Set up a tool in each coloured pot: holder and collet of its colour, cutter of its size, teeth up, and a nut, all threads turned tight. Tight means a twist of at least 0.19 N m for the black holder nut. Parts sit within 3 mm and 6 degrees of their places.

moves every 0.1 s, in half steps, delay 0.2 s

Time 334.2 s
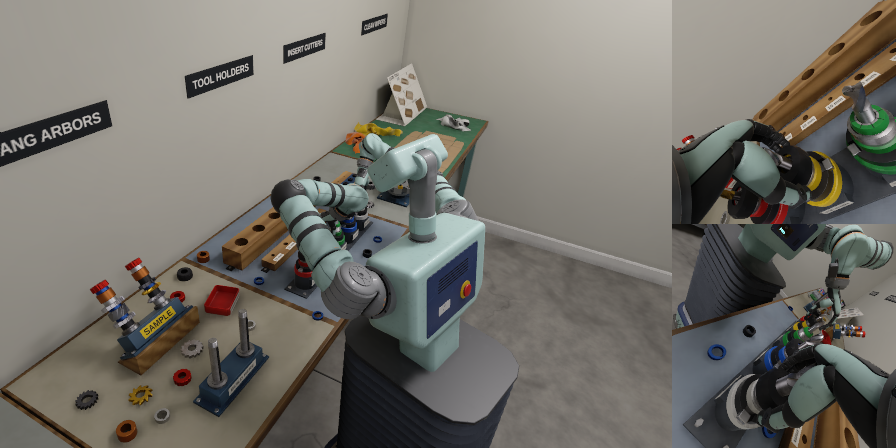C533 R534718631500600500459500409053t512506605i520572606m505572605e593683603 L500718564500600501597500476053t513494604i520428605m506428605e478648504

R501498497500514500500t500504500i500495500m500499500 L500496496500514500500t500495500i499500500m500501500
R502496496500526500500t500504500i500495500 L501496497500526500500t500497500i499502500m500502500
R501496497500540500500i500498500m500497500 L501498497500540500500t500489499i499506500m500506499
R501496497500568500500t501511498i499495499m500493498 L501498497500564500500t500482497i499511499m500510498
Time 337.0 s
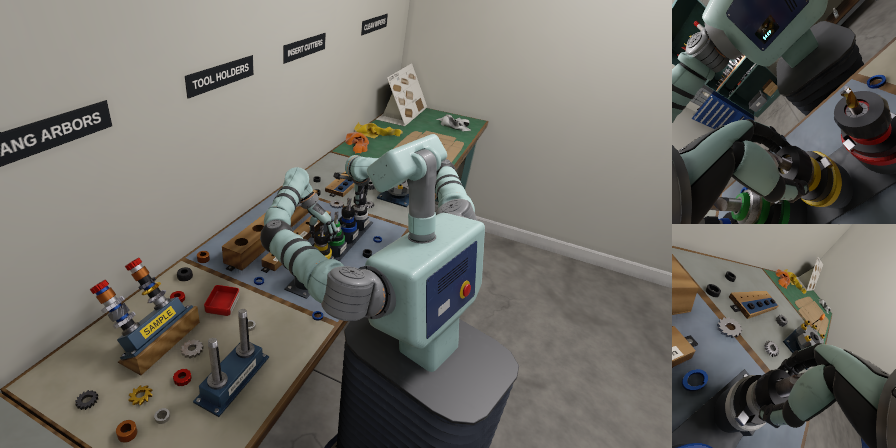C533 R534718631500600500538500593043t513511604i520566605m505566605e601673604 L500718564500600500406500534042t513488605i520434605m505433605e471678503

R501496497500478500500t500499500i500501500m500502500 L501496497500478500500t500501500i500498500m500498500
R502496496500456500500t500499500i500502500m500502500 L501498497500454500500t500501500i500498499m500498500
R501496494500428500500t500498500i500503500m500503500 L501498497500424500500t500502500i499497500m500497500e451528451
R500496496500410500500t499497500i500505500m500504500 L500496496500406500500t500504500i499496500m500496500
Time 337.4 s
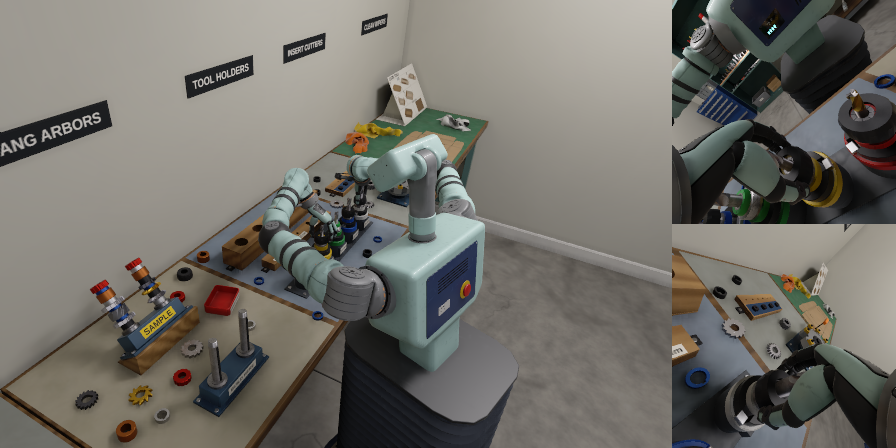C533 R534718631500600499525501597047t514508604i521567605m506568605e605675604 L500718564500600500402500521047t513491605i521431606m505431605e467680499

R501496497501402502500t499498500 L500496496500398500500i500497500m500498500
R501496497501400502500i499502500 L500498496502398499500t500502500i500499500
R501496497501402502500 L501498497502398499500
R501498497500402500500 L501498497502398499500t499499500
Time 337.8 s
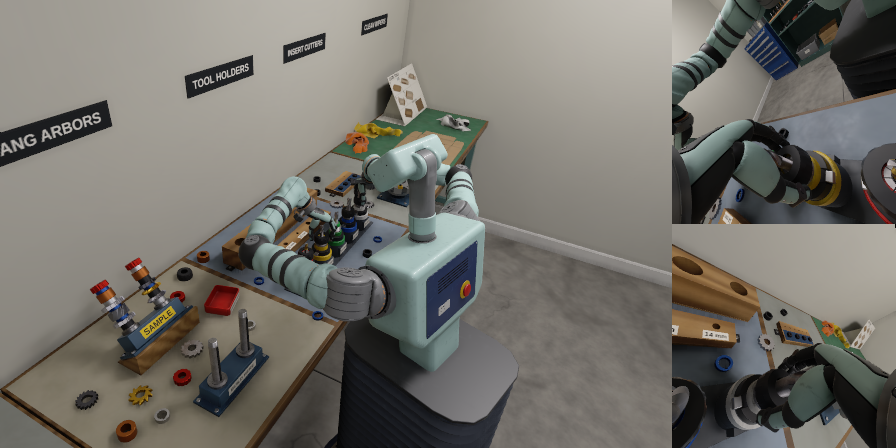C533 R534718631501600499468501595053t513506604i521572605m506572605e617677602 L500718564499600499408499461053t513494605i520428605m506428605e458682488

R502498499498404501500 L501496497502400499500
R502498499499404503500t500501500 L501496497502400499500
R502496499499402503500 L501496497502398499500
R501498497500402500500 L502496499502398499500
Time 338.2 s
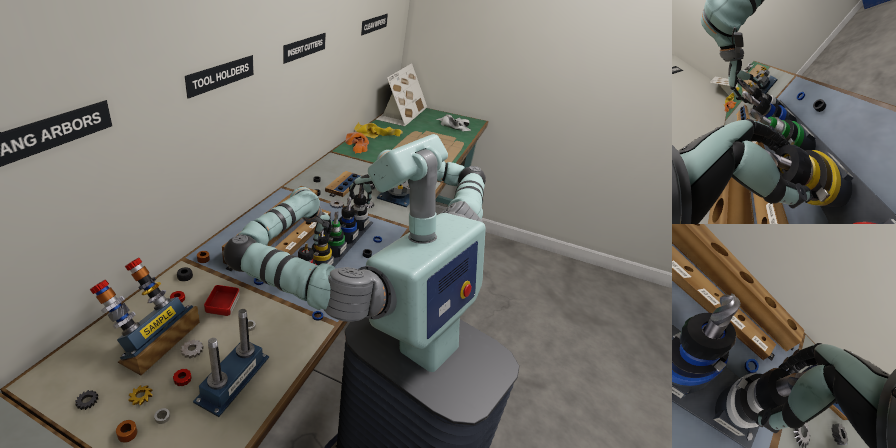C533 R535718631501600500408501539054t513506604i520572605m506572605e625677599 L500718564500600499471499404053t513494605i520428605m505428605e452672481

R499498498500402500500 L500496500500396500500
R499496498500402500500 L499496498500396500500
R500496496501402502500 L499496498500398500500
R501498494501404502500 L501496497498398501500
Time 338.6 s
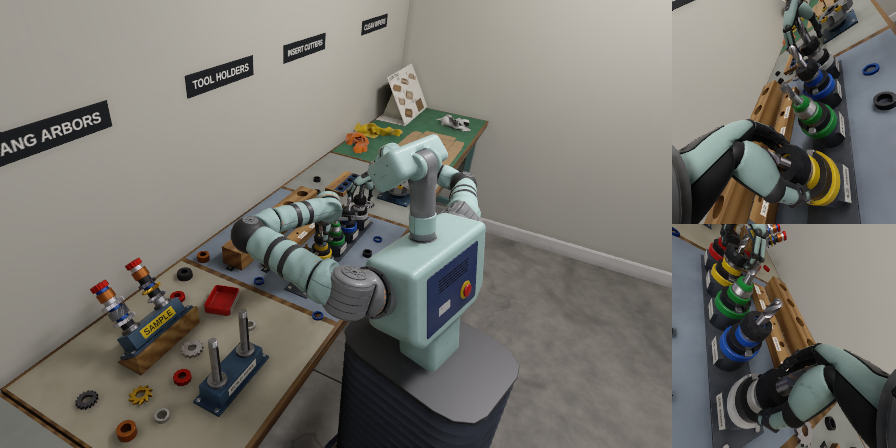C533 R534718631501600500406500467053t513507604i520572605m506572605e613684602 L500718564501600500546500411053t512493605i520428605m505428605e460662491

R501498494500404500500 L501496497498398501500
R501496497502426499500 L501494497499420503500
R502496499502464499500 L501494497499462503500
L502494496500490500500
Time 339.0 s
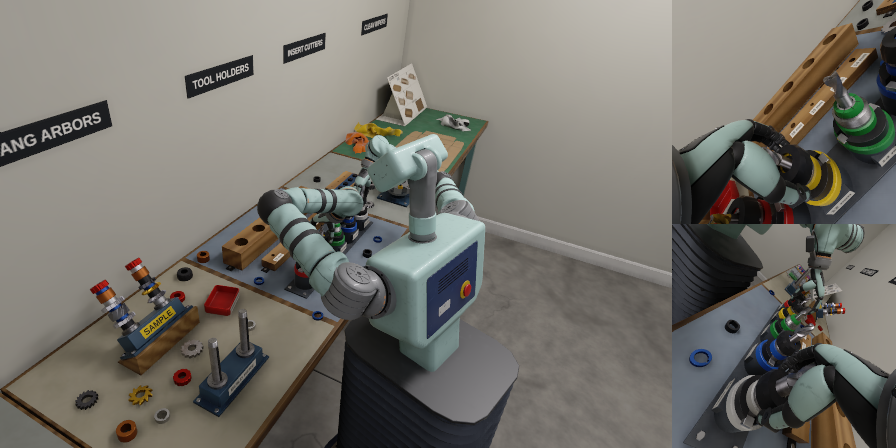C533 R534718631499600499451499413053t513507604i520572605m506572605e594683603 L500718564501600501594500467053t512493605i520428605m505428605e476650503

hold
R501498497502502499500
R501498497
hold
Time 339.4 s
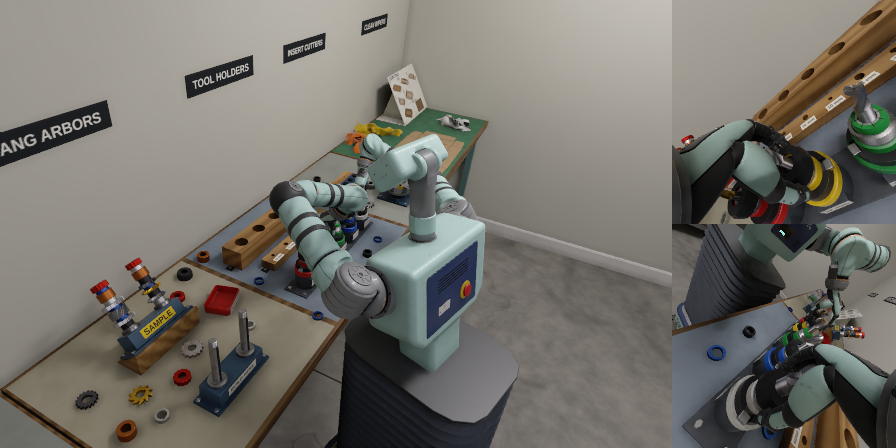C533 R534718631499600500459500409053t513507604i520572605m506572605e593683603 L500718564500600501597500476053t512493605i520428605m506428605e478649504

hold
R501496497500502500500t500502500i500498500m500498500 L501498497500502500500i500501500m500502500
R501496497500504500500t500505500i500495500m500495500 L501498497500504500500t500496500i500504500m500505500
R502498496500508500500 L501496497500508500500m500505500
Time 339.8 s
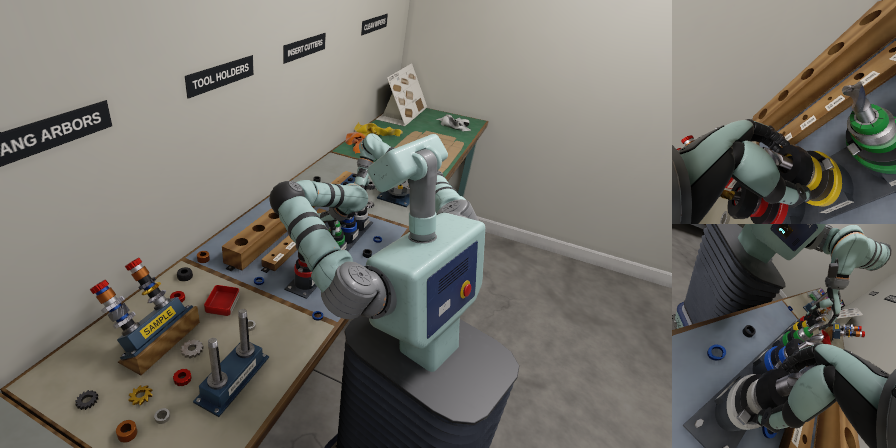C533 R534718631500600500459500409053t513507604i520572605m506572605e593683603 L500718564500600500597500476053t512493605i520428605m506428605e478649504

R501498494500514500500t500505500i500495500m500495500 L501496497500514500500i500505500m500505500
R501496497500526500500t500504500i500501500m499500500 L501498497500526500500t500496500i500499500m500500499
R501496497500540500500i500498500m500498500 L501498497500540500500t500501500i500499500
R502498496500568500500t501512499i499494500m500494499 L501498497500564500500t500494499i500503499m500504499
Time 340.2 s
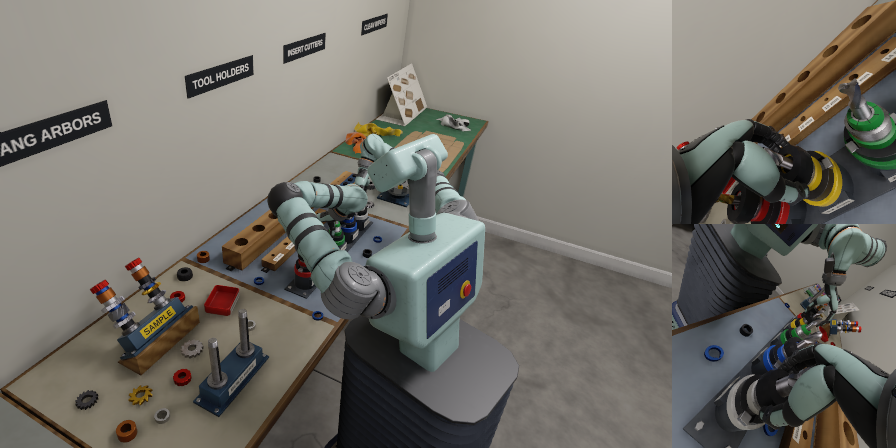C533 R534718631500600500453500412046t513510605i520569605m506569605e595683603 L500718564500600500595500470047t513490605i520431606m505432606e476650503

R502498496500594500500t502519497i499490499m500490498 L500498496502586499500t501486498i499508499m500509499
R501496497500606500500t503520496i499490498m500489497 L500496496502598499500t501479496i499511499m500511498
R501496497501610502500t503521496i499488498m499488497 L500496496500600500500m500511498
R501496497501608502500 L501496497500598500500t501480496i499512499m500513497
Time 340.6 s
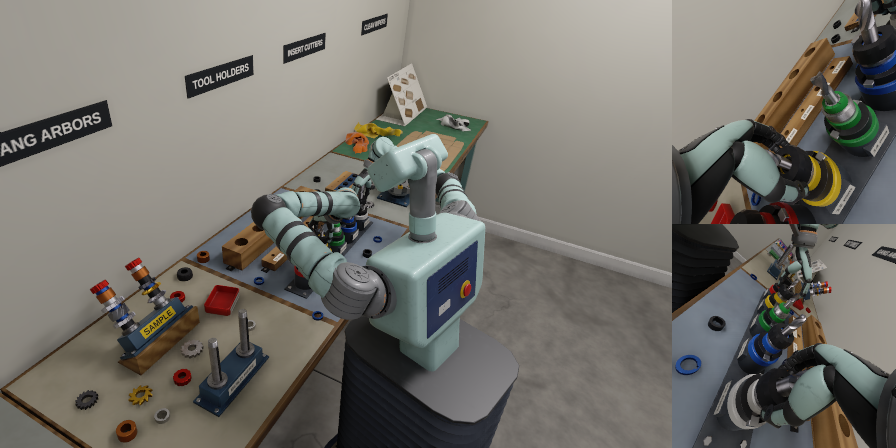C533 R534718631501600500411501454043t512512605i520568605m506568605e614684602 L500718564500600500564500423044t513488604i520432605m505432605e461661492

R502496496501608502500 L501496497501598497500t500480496
R502496496501608502500 L501496497501598497500
R501496497499608503500 L501496497502600499500
R501496497499608503500 L501496497500600500500e501546497
